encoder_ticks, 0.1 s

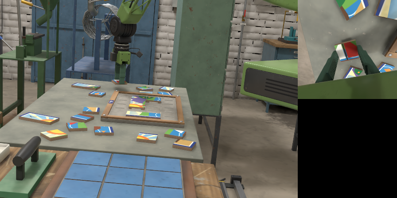R joints 2 67 76 0 37 105, 1032 -31 18, 1 0 -100, -95 30 -1, 54. Torso joints 816. Base. Camera -442 1034 391, 74 -63 -24, -63 -77 8
2069,2806,2907,2048,2474,3247,54,816,0,0,2048

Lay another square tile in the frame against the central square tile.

2065,2778,2953,2053,2464,3134,43,816,0,0,2048
